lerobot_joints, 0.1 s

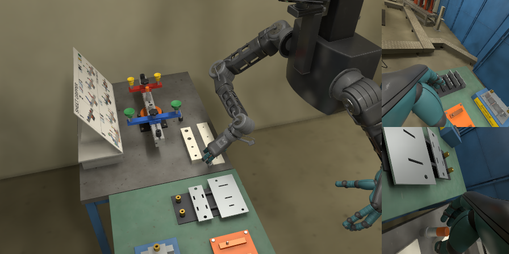R joints 47 27 -87 111 3 -92 51, 454 -58 69, 19 -46 -87, 92 39 0, 38, tips 14 20 125, 24 73 125, 6 73 125, -10 40 66. L joints -21 37 74 135 66 -97 76, 327 542 403, 64 -45 -62, -40 -89 24, 96, tips 15 12 123, 21 -106 124, 4 -106 125, -13 -107 122. Torso joints 408. Base. Camera 908 959 1202, -26 -71 -65, -93 36 -3
{"right_j1.pos": 47.3, "right_j2.pos": 26.8, "right_j3.pos": -86.7, "right_j4.pos": 110.9, "right_j5.pos": 2.8, "right_j6.pos": -92.1, "right_j7.pos": 50.6, "right_grip.pos": 40, "right_thumb_x.pos": 14.4, "right_thumb_y.pos": 20.1, "right_thumb_z.pos": 124.6, "right_index_x.pos": 24.0, "right_index_y.pos": 73.4, "right_index_z.pos": 125.2, "right_middle_x.pos": 6.4, "right_middle_y.pos": 73.3, "right_middle_z.pos": 125.2, "right_ring_x.pos": -9.8, "right_ring_y.pos": 40.4, "right_ring_z.pos": 66.2, "left_j1.pos": -21.4, "left_j2.pos": 36.8, "left_j3.pos": 74.0, "left_j4.pos": 134.8, "left_j5.pos": 66.4, "left_j6.pos": -96.5, "left_j7.pos": 75.8, "left_grip.pos": 100, "left_thumb_x.pos": 15.0, "left_thumb_y.pos": 12.0, "left_thumb_z.pos": 123.1, "left_index_x.pos": 21.1, "left_index_y.pos": -105.7, "left_index_z.pos": 124.2, "left_middle_x.pos": 4.0, "left_middle_y.pos": -106.2, "left_middle_z.pos": 125.3, "left_ring_x.pos": -12.6, "left_ring_y.pos": -106.9, "left_ring_z.pos": 121.5, "t1.pos": 407.6, "forward.pos": 0.0, "left.pos": 0.0, "turn_left.pos": 0.0}

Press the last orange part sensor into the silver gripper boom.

{"right_j1.pos": 45.9, "right_j2.pos": 26.4, "right_j3.pos": -87.6, "right_j4.pos": 108.7, "right_j5.pos": 1.1, "right_j6.pos": -89.9, "right_j7.pos": 51.5, "right_grip.pos": 40, "right_thumb_x.pos": 14.6, "right_thumb_y.pos": 20.0, "right_thumb_z.pos": 124.6, "right_index_x.pos": 24.0, "right_index_y.pos": 73.4, "right_index_z.pos": 125.1, "right_middle_x.pos": 5.9, "right_middle_y.pos": 73.4, "right_middle_z.pos": 125.2, "right_ring_x.pos": -9.8, "right_ring_y.pos": 40.4, "right_ring_z.pos": 66.2, "left_j1.pos": -21.4, "left_j2.pos": 36.8, "left_j3.pos": 74.0, "left_j4.pos": 134.8, "left_j5.pos": 66.4, "left_j6.pos": -96.5, "left_j7.pos": 75.8, "left_grip.pos": 100, "left_thumb_x.pos": 15.0, "left_thumb_y.pos": 11.9, "left_thumb_z.pos": 123.1, "left_index_x.pos": 21.1, "left_index_y.pos": -105.6, "left_index_z.pos": 124.2, "left_middle_x.pos": 4.0, "left_middle_y.pos": -106.2, "left_middle_z.pos": 125.3, "left_ring_x.pos": -12.6, "left_ring_y.pos": -106.9, "left_ring_z.pos": 121.5, "t1.pos": 407.6, "forward.pos": 0.0, "left.pos": -0.1, "turn_left.pos": 0.0}
